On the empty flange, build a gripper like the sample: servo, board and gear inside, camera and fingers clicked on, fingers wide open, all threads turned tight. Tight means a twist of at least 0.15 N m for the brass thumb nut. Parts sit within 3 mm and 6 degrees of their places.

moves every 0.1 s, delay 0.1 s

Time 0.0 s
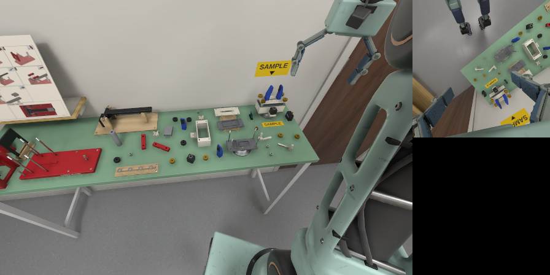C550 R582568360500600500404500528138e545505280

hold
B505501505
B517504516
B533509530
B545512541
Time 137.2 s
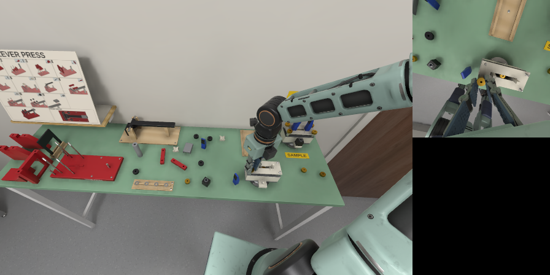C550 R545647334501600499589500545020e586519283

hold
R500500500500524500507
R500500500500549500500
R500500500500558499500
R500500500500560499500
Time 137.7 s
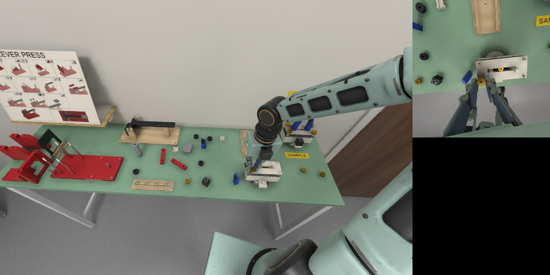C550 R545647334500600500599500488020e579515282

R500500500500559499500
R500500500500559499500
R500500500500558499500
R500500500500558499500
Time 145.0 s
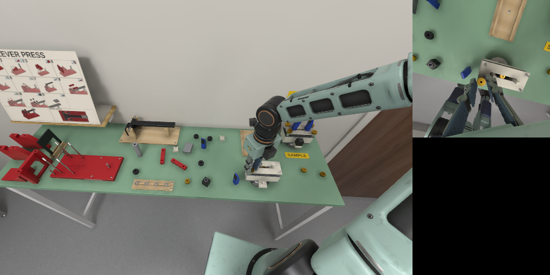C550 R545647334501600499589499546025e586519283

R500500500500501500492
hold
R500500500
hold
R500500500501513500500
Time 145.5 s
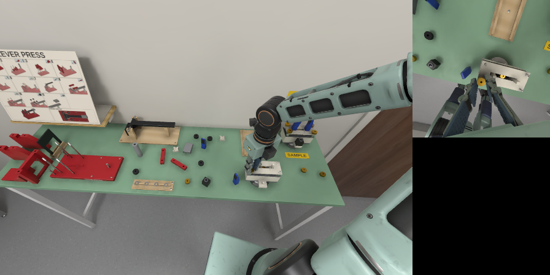C550 R545647334501600499589499545021e586519283

R500500500501537500500
R500500500500554500500
R500500500500559500500
R500500500500559500500
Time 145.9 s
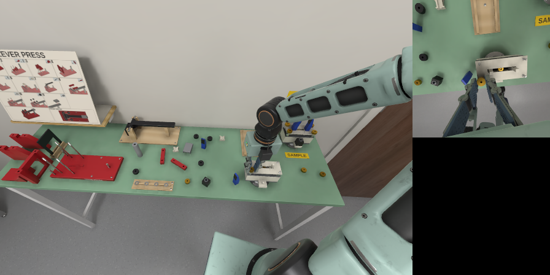C550 R545647334500600500599500487021e577514282

R500500500500559499500
R500500500500559499500
R499500500500559499500
R499500500500560500500
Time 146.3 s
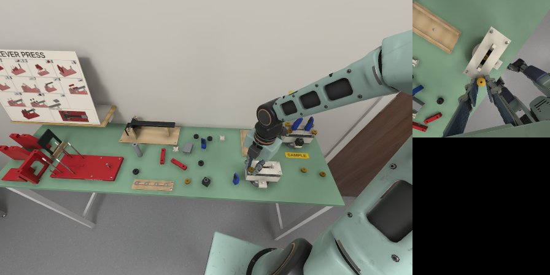C550 R545647334501600500552500415021e566510282

R499500500500558500500
R499499500500559500500
R499499500500559500500
R500499500500559500500
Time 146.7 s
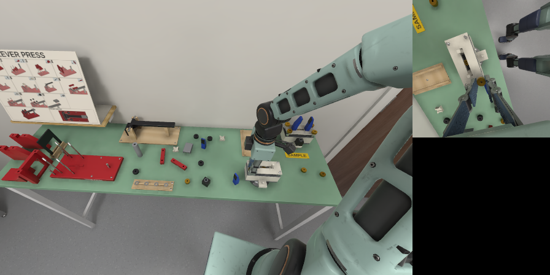C550 R545647334501600500476500403021e560508282

R500499500500559500500
R500499500500559500500
R500499500500559500500
R500499500500559500500
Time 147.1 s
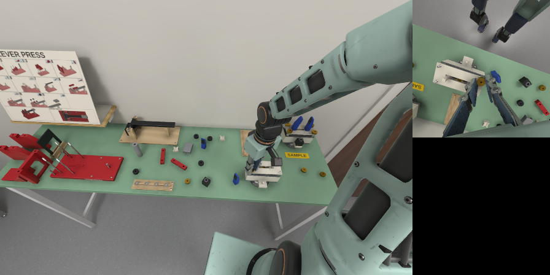C551 R545647334500600500405500468021e552507282

R500499500500559500500
R500499500500560500500
R500499500500558500500
R500499500500559500500
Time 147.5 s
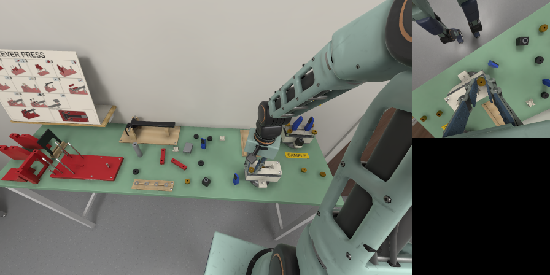C551 R545647334500600500410500544021e548506282

R500499500500560500500e492500501
R500499500500559500500
R500499500500558500500
R500499500500558499500
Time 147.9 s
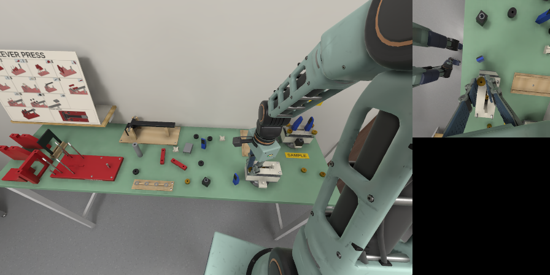C550 R545647334500600500479500598021e544506283

R500499500500559499500
R500499500500559500500
R500499500500559500500
R500499500500559500500
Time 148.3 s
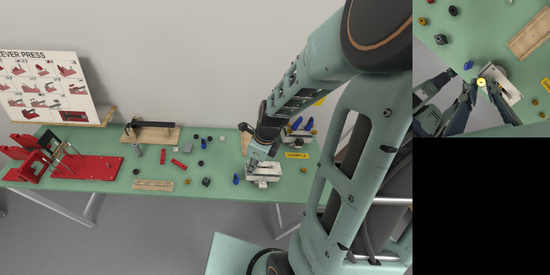C551 R545647334500600500572500570021e537507283

R500499500500558500500
R500499500500546500500
R500499500500522499500
R499499500500505499500
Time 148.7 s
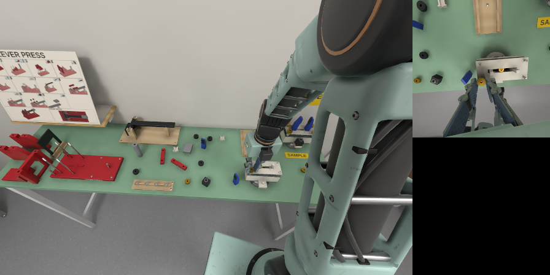C551 R545647334499600500600501507021e534507283

hold
hold
R500499500500500501510
R500499500500500501504
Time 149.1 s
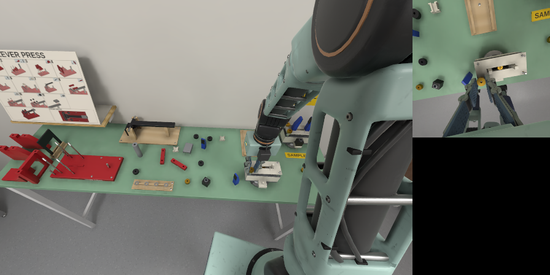C550 R545647334500600500600500502021e533507283

R500500500500486500500
R500501500500462500500
R500500500500447500500
R500500500500442500500
